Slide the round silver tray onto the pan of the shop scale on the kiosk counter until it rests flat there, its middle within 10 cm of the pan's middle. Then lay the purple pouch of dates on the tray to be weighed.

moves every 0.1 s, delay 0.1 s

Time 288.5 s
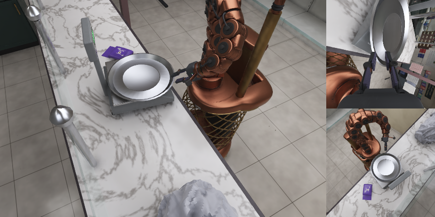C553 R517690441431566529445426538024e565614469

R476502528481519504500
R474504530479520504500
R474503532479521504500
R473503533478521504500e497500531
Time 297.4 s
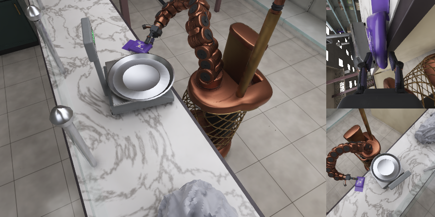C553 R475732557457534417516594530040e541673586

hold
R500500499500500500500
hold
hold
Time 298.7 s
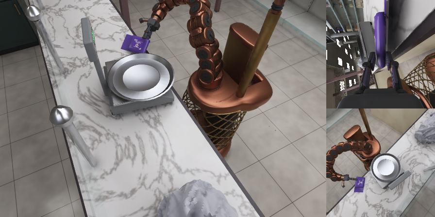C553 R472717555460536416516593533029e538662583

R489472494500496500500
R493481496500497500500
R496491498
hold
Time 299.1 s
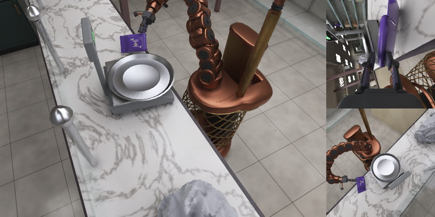C553 R467705553466538414515592535030e532655579

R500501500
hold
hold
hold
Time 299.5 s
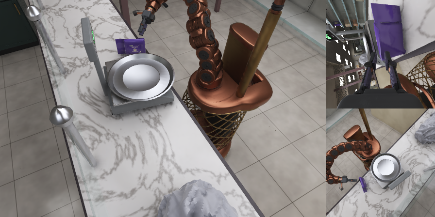C553 R467704553466538414514593535021e532655579

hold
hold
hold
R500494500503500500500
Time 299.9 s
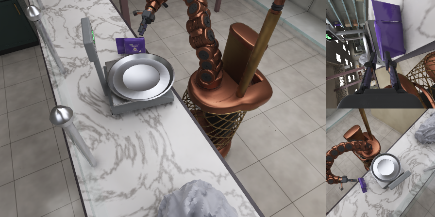C553 R467705553466538414514593535021e532655579

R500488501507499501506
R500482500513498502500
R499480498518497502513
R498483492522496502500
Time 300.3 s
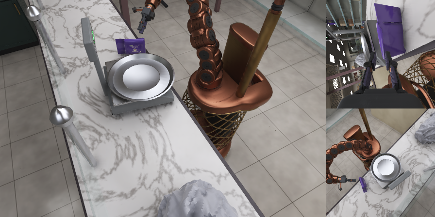C553 R466700553466546418512589544026e533649576

R496489487524496503510
R495495485525496503500
R496496484525496503513
R495498485526497503500
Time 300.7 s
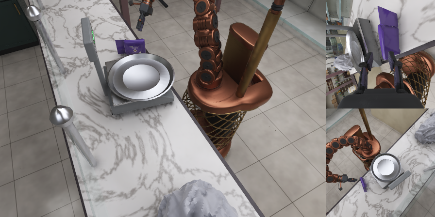C553 R465695548469570436506569572042e534632563

R495499486526497503513
R495502486526496503500
R496503487525496503510
R496504487525497503500
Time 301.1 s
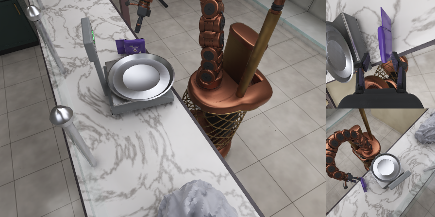C553 R463695542469588464499538593059e534620543

R496503488523497503500
R497502491518497502500
R499502495512498501500
R499500498507499501500
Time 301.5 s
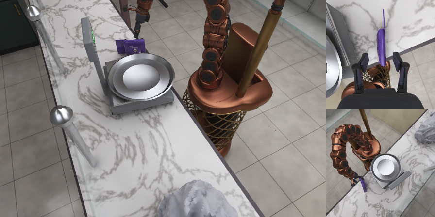C553 R461697537467594492494506600064e534614523

hold
hold
hold
R498507499499500500495
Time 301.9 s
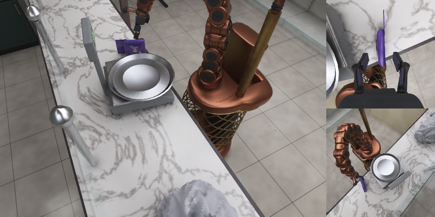C553 R461697537466594498493500600064e534613519

R496515499499500500489
R493523500
R492527501500500500486
R492527500
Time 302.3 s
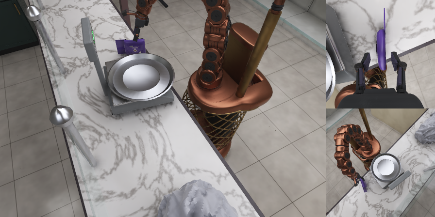C553 R459702537466594497493501600053e531616521

R494523499
R494516500
R496511500
hold
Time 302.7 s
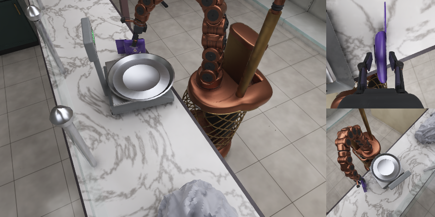C553 R456712537466594497493501600045e525620523

hold
R500500500500500500479
hold
hold
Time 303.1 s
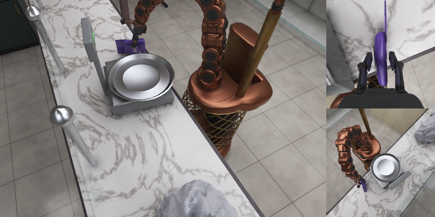C553 R456713537466594497493501600045e525621523

hold
hold
hold
hold
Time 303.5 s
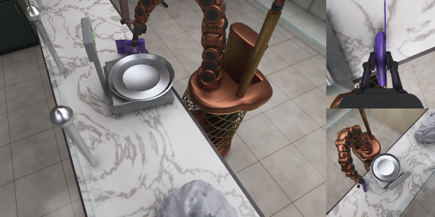C553 R456713537466594497493501600026e525621523

hold
R499500500500500500494
hold
hold
R500500500
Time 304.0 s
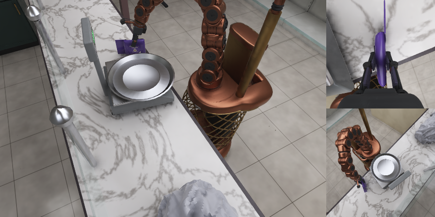C553 R456713537466594497493501600025e524621523

R500498500
R500494500
R500485500
R500475500498500501500
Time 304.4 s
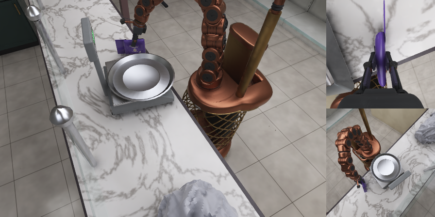C553 R455712537466594497493501600023e525620523

R499464499496500500500e508487500
R498458497493500500500e507487504
R497456496490500499500e506488509
R498456496489500499500
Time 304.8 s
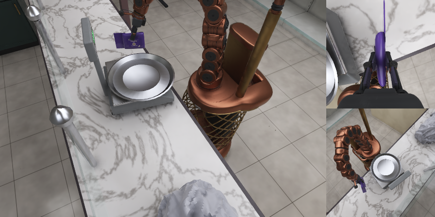C553 R455699536466594492493506600023e528615523

R497463497490500500500
R499474497493500500500
R499485498496500500500
hold
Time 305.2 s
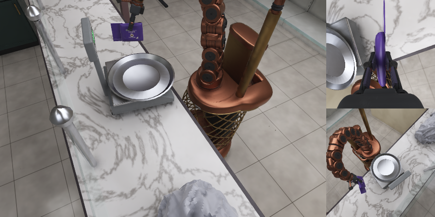C553 R455683535467592479493519598023e530612527

R500498500
hold
hold
R502496493497499500500
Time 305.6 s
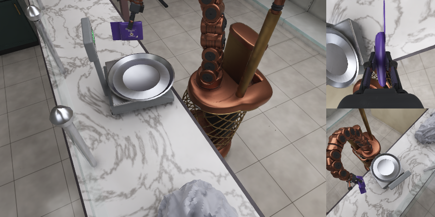C553 R454682534467592478493521598023e530612528

R504493485494499500500
R508488473490498500500
R511484463487497500500
R513481455483496500500
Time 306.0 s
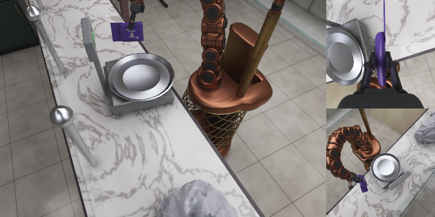C553 R456679528467590471491528596023e532611528

R514482451482496499500
R515486449481496498500
R517490447481495498500
R517497447481495498500
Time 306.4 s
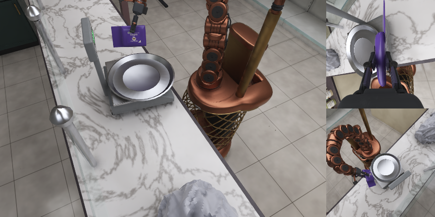C553 R462672508470580448487550585023e538612530

R516503448482495497500
R515512449483495495500
R513518452484495495500e491519506
R513524457485495494500
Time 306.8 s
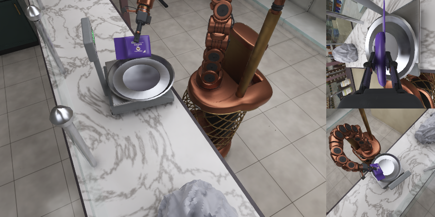C553 R468673486476565428484571569023e540617533

R510528464488497495500
R508529474490498495500
R505527483491498496500
R503524490492499497500
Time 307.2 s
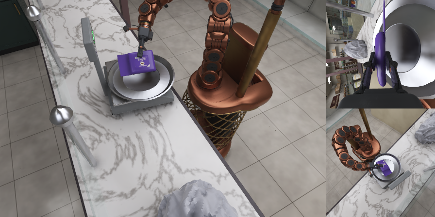C553 R472684470484552416486583554023e535627536

R502520494494500498500
R501514497496500499500
R501510499
R501505499
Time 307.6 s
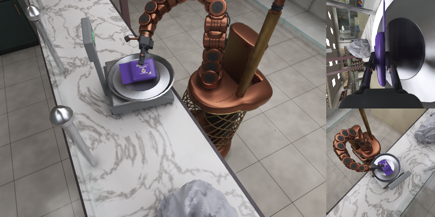C553 R473693467487545411488588546023e531636541

hold
hold
hold
R500501499503500500527
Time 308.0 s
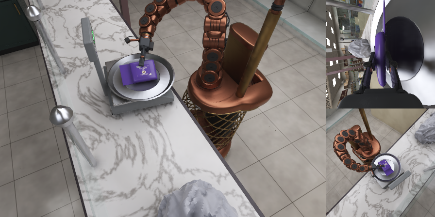C553 R473695467487545411488588546023e530637542

R500503499506500501530
R500506499509501503500
R499509501511501503500
R498506505508500502500
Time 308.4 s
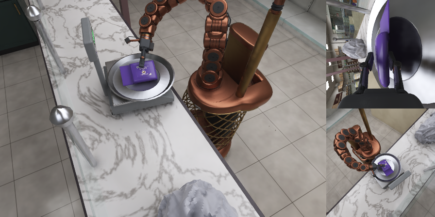C553 R473697467485553416487583554042e531634538

R497502511504500501500
R496501515
R496500516
R496497518
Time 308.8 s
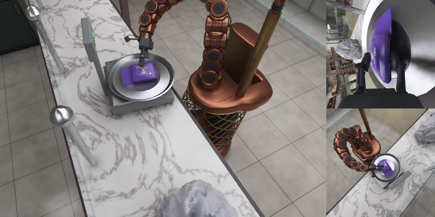C553 R472698471485557419486579559054e531631537

R496493518
R495485519
R493477522
R493473527501502500500
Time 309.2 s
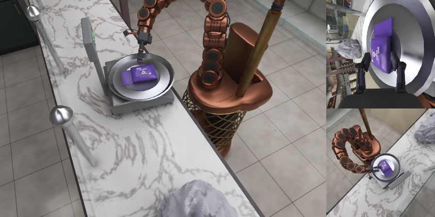C553 R470693480484557420486579559053e532630539

R491472532503505500500
R490472538505508501500
R489474540506510501500
R490478535505510501500
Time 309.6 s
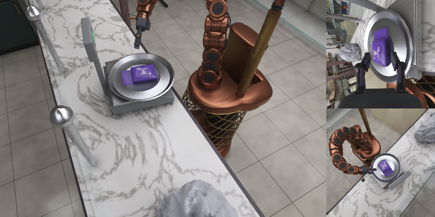C553 R466681494477562425490576565053e536624540

R493485525504507500500
R496492513502504500500
hold
R500500500
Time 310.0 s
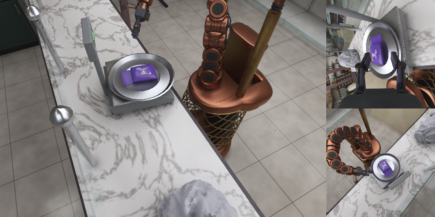C553 R464676503471565430496573569053e539619540

hold
hold
hold
hold
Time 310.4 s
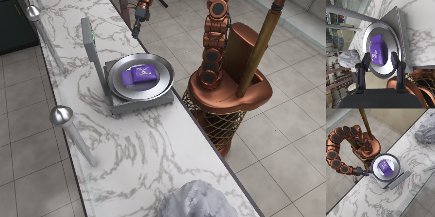C553 R464676503471565430496573569053e539620540

hold
hold
hold
hold
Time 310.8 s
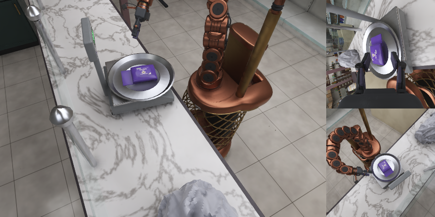C553 R464676503471565430496573569053e539620540

done
